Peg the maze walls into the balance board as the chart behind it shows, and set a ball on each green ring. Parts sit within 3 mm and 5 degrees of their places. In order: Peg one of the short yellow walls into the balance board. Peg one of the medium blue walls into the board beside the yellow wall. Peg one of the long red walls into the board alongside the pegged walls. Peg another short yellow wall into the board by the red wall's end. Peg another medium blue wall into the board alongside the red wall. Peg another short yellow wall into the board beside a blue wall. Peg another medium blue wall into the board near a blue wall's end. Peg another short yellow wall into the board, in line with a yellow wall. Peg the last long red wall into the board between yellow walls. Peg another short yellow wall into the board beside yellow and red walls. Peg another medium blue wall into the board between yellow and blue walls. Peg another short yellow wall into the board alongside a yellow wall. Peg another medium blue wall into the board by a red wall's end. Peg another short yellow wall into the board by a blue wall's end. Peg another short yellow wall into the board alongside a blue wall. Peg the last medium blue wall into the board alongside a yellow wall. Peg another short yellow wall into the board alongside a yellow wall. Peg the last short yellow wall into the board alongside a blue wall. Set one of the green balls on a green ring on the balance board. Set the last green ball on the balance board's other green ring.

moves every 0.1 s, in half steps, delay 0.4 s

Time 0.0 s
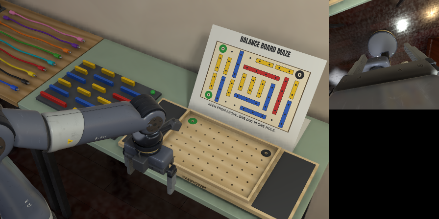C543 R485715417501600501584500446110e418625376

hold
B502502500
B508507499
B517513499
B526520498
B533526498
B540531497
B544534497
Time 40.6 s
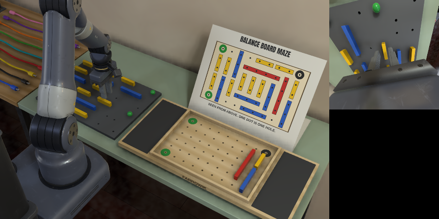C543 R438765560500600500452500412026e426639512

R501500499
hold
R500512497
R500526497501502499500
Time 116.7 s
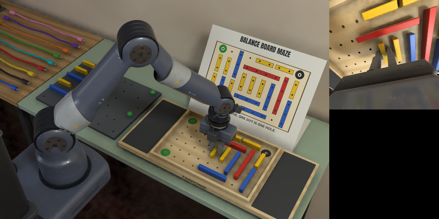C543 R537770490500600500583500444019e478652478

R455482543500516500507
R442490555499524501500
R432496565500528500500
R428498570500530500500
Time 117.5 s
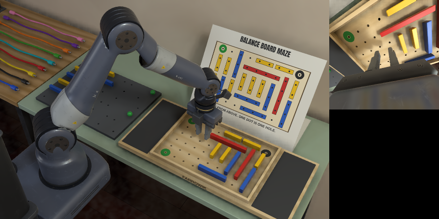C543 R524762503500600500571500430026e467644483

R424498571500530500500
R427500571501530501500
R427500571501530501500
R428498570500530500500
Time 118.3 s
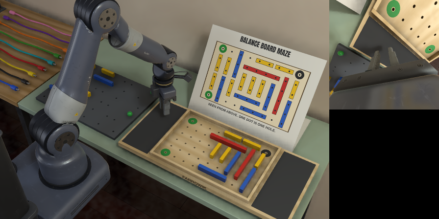C543 R492762535500600500533500406026e451640498

R428498573500530500500
R427498574500530500500
R427500571501530501500
R428500570501528501500
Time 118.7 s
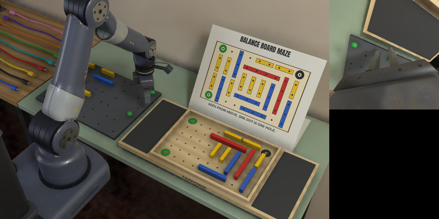C543 R476762551501600500511500401026e443640506

R428500573501530499500
R428498570501530499500
R428500570501528501500
R428506570501530501500
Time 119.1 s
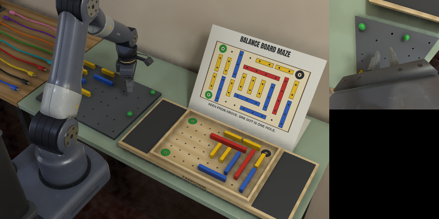C543 R459762567500600499488500401026e436642514

R437514561500530500500
R447522551500530500500
R465526536501526501500
R482526518503520500500
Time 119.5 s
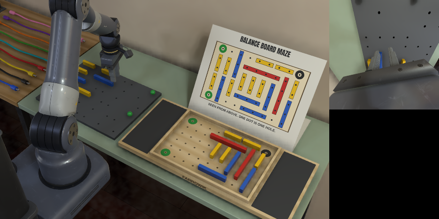C543 R443762583500600500467500406026e428647522

R492518506503512500500
R497506500
hold
R501498499500500500500
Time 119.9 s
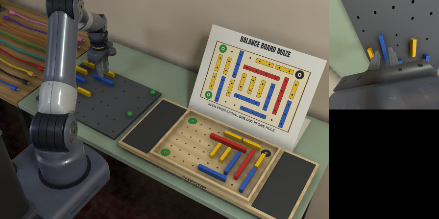C543 R432766594500600499449499414026e423654531

hold
hold
hold
hold
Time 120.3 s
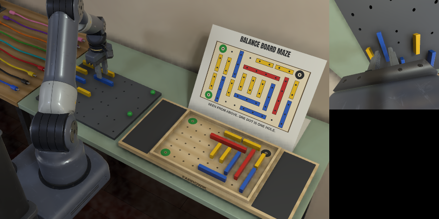C543 R430769596500600500442500418026e423656533

R503498494
hold
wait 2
R500514497
R501530496
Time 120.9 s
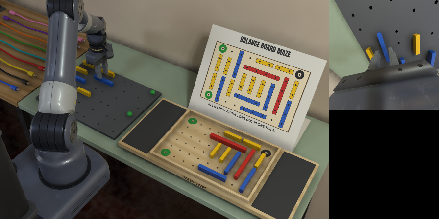C543 R430769596500600500442500418026e423656532

R501534496
R501524499
R501512499
hold
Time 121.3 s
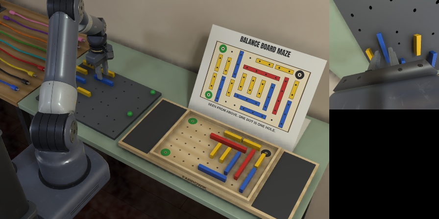C543 R430771596500600500442500418026e423656533

hold
R500498497500500500474
hold
hold
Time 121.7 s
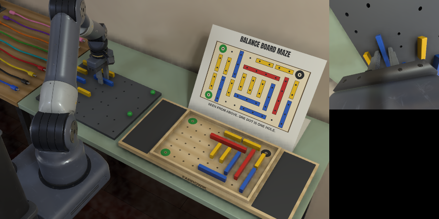C543 R431776596500600500442500418026e423659535

hold
hold
hold
R500488497
R501472499
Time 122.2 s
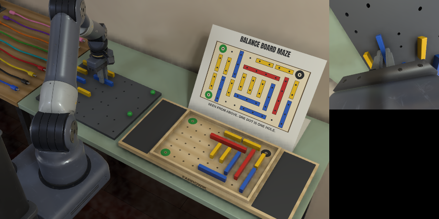C543 R430776596500600500442500418011e423659535

R504456493
R510444487
R522440472
R539448452
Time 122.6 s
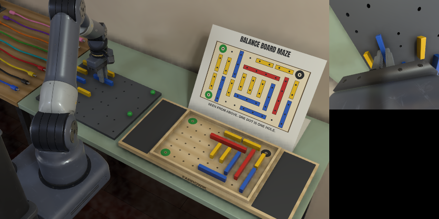C543 R430775596500600500442500418011e423659535

R555460433
R565478420
R569492416500498500500
R569498416
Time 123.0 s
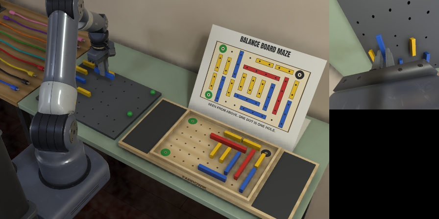C543 R434763592500600500442500418011e424652529

R569498416
R569498416
R569498416
R567498418
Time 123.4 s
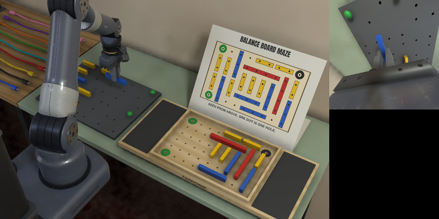C543 R448759575500600500443500418011e430643517

R570498415
R570500415
R569500416499500501500
R567498418
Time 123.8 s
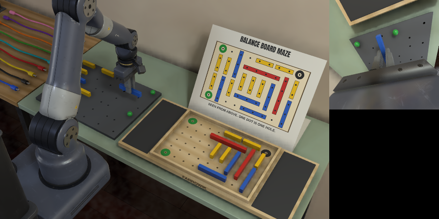C543 R464759557500600500443500418011e436639507

R569498416
R570498418
R572500416
R572500416
